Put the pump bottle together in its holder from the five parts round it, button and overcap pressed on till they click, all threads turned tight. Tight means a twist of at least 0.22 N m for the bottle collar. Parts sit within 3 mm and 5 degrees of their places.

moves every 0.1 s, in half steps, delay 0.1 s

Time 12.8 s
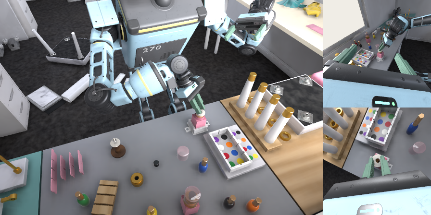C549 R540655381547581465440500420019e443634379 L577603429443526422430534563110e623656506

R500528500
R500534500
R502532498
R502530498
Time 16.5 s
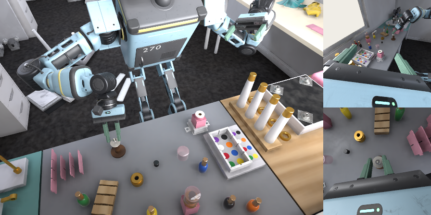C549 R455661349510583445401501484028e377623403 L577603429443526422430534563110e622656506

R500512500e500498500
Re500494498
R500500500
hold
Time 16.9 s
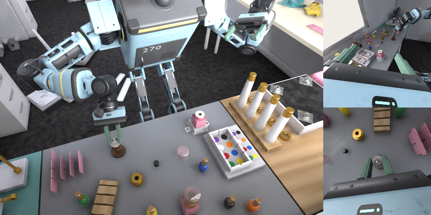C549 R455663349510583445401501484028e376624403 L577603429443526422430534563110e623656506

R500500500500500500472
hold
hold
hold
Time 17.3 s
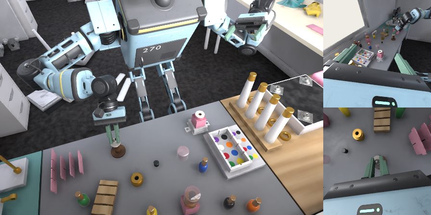C549 R455663349510583445401501484014e376623403 L577603429443526422430534563110e623656506

R500496500
R500476500
R500452500
R500424500
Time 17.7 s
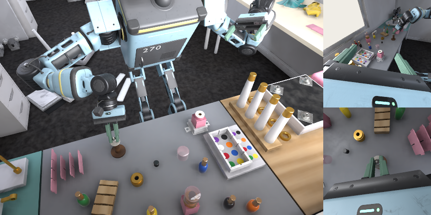C549 R455660349510583445401501484014e376623403 L577603429443526422430534563110e623656506

R508410503
R540432518500490502500
R574464535500478502500
R593484543500474500500e559512452
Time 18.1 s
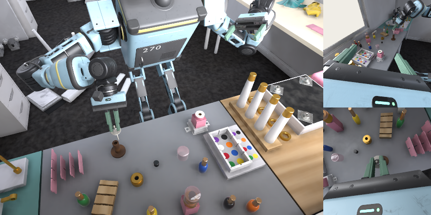C549 R461645352512583446402500479014e380620399 L577603429443526422430534563110e623656506

R597490544500472500500e565508451
R597492544500472500500
R597492546500474500500
R597492546500472498500
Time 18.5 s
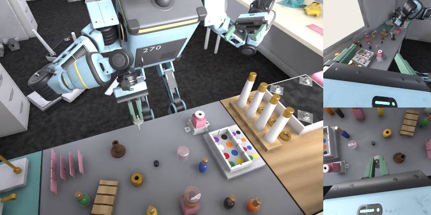C549 R482642362522583449409500459014e394623388 L577603429443526422430534563110e623656506

R595492545500472498500
R595492545500472500500
R595492546500474500500
R597492546500474500500
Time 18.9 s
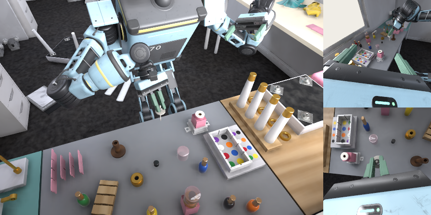C549 R503640372532583454419500442014e413625380 L577603429443526422430534563110e623656506

R597492546500472500500e587492483
R595492546502472498500
R593490547502474498500
R576494538500478500500
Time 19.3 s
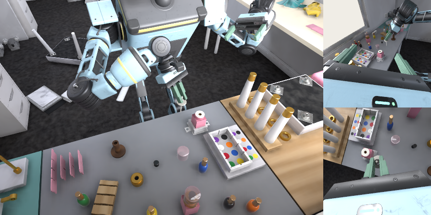C549 R523639382541583462432500427014e432624377 L577603429443526422430534563110e623656506

R555494527500484500500
R528496513500492498500
hold
hold
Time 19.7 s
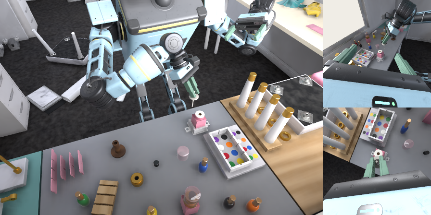C549 R533638387545583466440500420014e444623377 L577603429443526422430534563110e623656506

hold
R511502489
R524504479
R532506477
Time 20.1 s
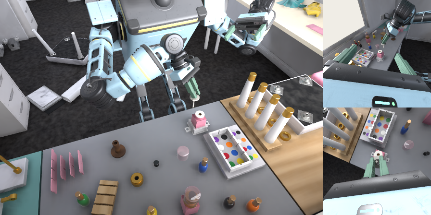C549 R535638386545583466439500420014e444623377 L577603429443526422430534563110e623656506

R530508479
R522512482
R515518486
R507530493
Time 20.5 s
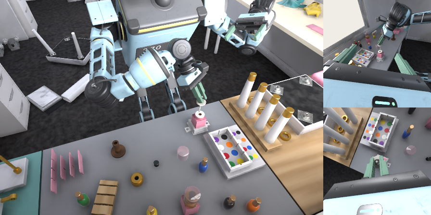C549 R540640381544583466439500420014e447624377 L577603429443526422430534563110e623656506

R504540500
R500548500
R500550502
R500544500
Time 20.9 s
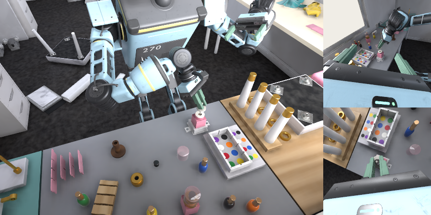C549 R541649381545583466439500420014e446628378 L577603429443526422430534563110e623656506

R500534500
R498526500
R498520500
R500514500
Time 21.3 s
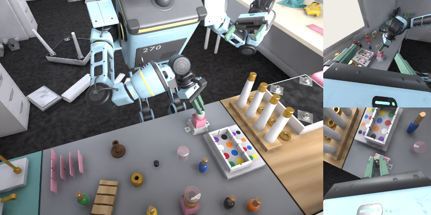C549 R541656381545583466439500420014e445633379 L577603429443526422430534563110e623656506

R500512500
hold
hold
hold
R500504500500500502515
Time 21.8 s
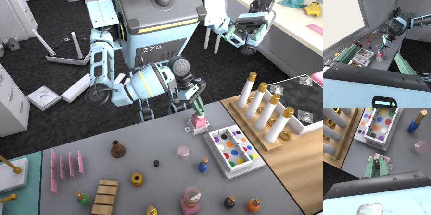C549 R541657381545583466440500420014e444634379 L577603429443526422430534563110e623656506

hold
R502498500
hold
hold
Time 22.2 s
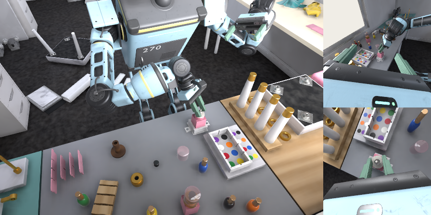C549 R541658381544583466440500420029e445634380 L577603429443526422430534563110e623656506

R500500500
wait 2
R493486507
R481470510
R464458506502500502500
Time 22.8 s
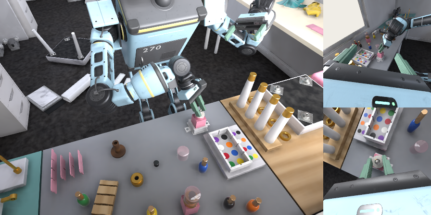C549 R541657382544583466440500420029e445633379 L577603429443526422430534563110e623656506

R451460495504500504505
R440480466507502509500e449474491
R434506440509502513504
R432516427512502515500
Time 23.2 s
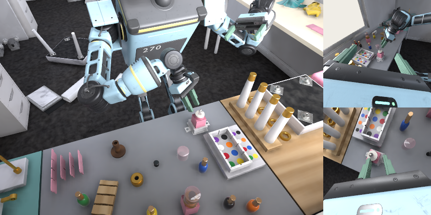C549 R531650380541585468439500421034e437629378 L577603429443526422430534563110e623656506

R432520427512502515504
R434518426511504513500
R432520427511504513504
R432520427512502515500
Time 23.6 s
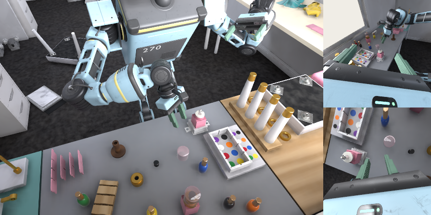C549 R516653364532591475438500422042e425627378 L577603429443526422430534563110e623656506

R432518427512502515504
R434518426509504513500
R432518425509504513504
R434518426512502515500
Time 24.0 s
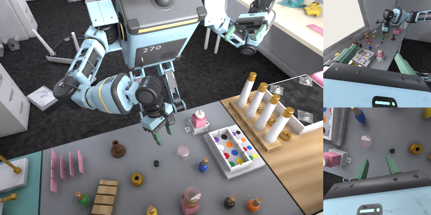C549 R502658347521596482436500423050e418625379 L577603429443526422430534563110e623656506

R432518427512502515504
R434518426510504515500
R436520428509504513500
R443532437511502513500
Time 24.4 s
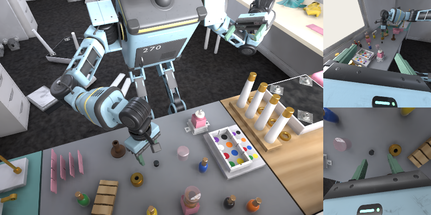C549 R487662331511599490434500425058e418623379 L577603429443526422430534563110e623656506

R453544451512502515500
R473546473507502511500
R491540491505502508503
R498524500
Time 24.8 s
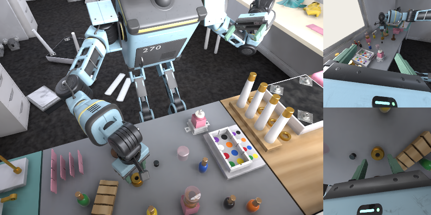C549 R477670321501600499433500426058e423623377 L577603429443526422430534563110e623656506

R500508502
hold
hold
hold
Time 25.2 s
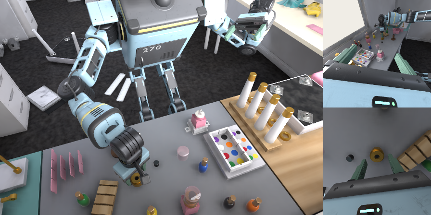C549 R477673321500600499433499426061e424624378 L577603429443526422430534563110e623656506

hold
R500512500
R502524500
R502534500
R500534500
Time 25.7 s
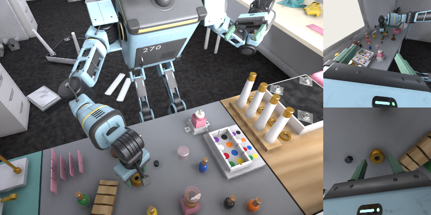C549 R477676321500600499433499426061e424625378 L577603429443526422430534563110e623656506

R500530500
R500522500
R500510500
hold
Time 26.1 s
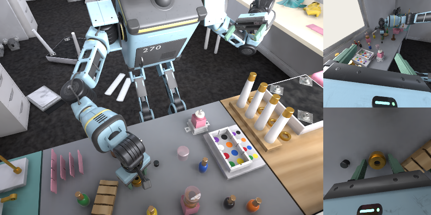C549 R477682321500600500433499426061e425627378 L577603429443526422430534563110e623656506

R500500500
hold
R500500500500500500472
hold
hold
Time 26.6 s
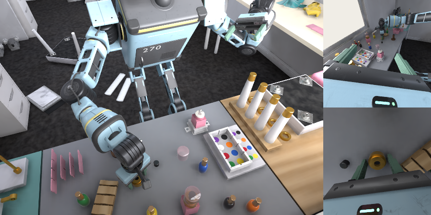C549 R477682321500600499433499426051e424628378 L577603429443526422430534563110e623656506

hold
R500496500500498500490
R502476500500492500490
R504450504500482500500
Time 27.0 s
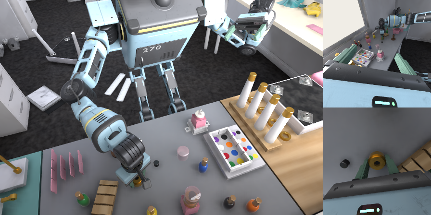C549 R477681321500600499434499425045e424628378 L577603429443526422430534563110e623656506

R522430522500472500500
R540422540500466500500
R551418549500462502500
R554420553502460500500
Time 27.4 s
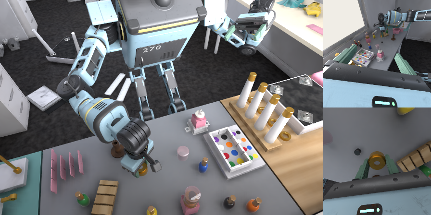C549 R483666327500600499451499413045e424622377 L577603429443526422430534563110e623656506

R556422555502460500500
R556426557500462500500e519446492
R562436558500462500500e525430491
R565450564502462500500e530446495
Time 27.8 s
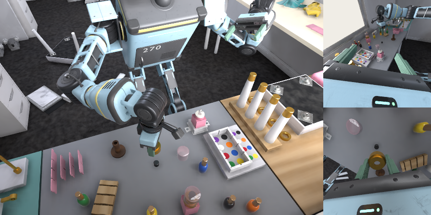C549 R495650339500600499479498402045e428614376 L577603429443526422430534563110e623656506

R569468569502462500500e534460499
R574482571500462500500e542472500
R578494574500462500500e550488501
R578506576502462500500e558502500
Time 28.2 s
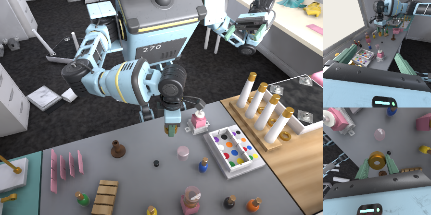C549 R510644353500600499507499400045e436604375 L577603429443526422430534563110e622656506

R578510576502462500500
R578512574500462500500
R578512574500462498500
R576518573500462498500
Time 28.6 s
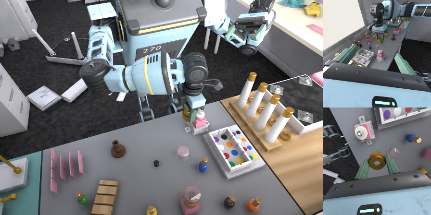C549 R527646370500600499535499406045e449604376 L577603429443526422430534563110e623656506

R562514560500470500500
R545510544500472500500
R523506524502448500500
R507502507502418500500
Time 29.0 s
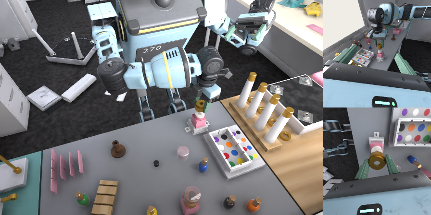C549 R539649382500600499558499418045e462606378 L577603429443526422430534563110e623656506

R500500498500402498500
R500500498500400498500
R500500500500400500500
R500498500500398500500
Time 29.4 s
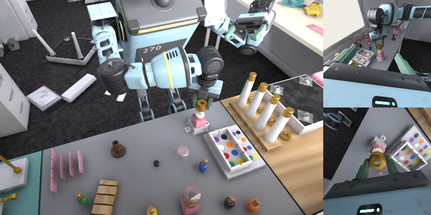C549 R539649382501600499597499476045e462606379 L577603429443526422430534563110e623656506

R500498500500398500500
R500500500500400500500
R500500500500400500500
R500500500500406500500
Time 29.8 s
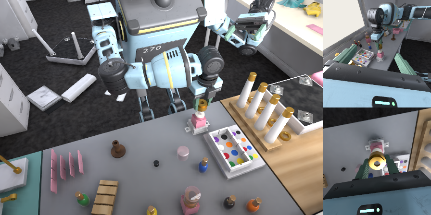C549 R539649382500600500587500549045e463606379 L577603429443526422430534563110e623656506

R500500500500442500500
R500500500500478500500
hold
hold
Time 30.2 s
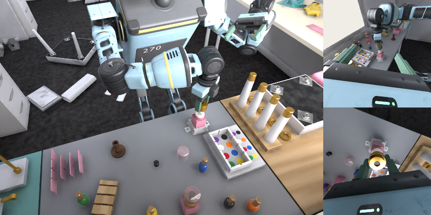C549 R539649382500600500565500576045e463606379 L577603429443526422430534563110e623656506

R500510500500490500500
R500520498500478500500
R500530498500472500500
R500534500500472500500
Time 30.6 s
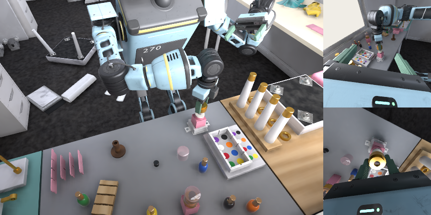C549 R539652382500600500554500584045e462608379 L577603429443526422430534563110e623656506

R500534500500474500500
R500526500500474500500
R500520500500474500500
R500516500500474500500
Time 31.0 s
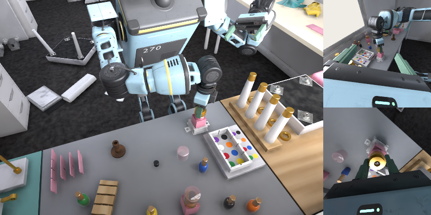C549 R539658382500600500539500592045e462611379 L577603429443526422430534563110e623656506

R500514500500484500500
R500512500
R500512500
R500510500
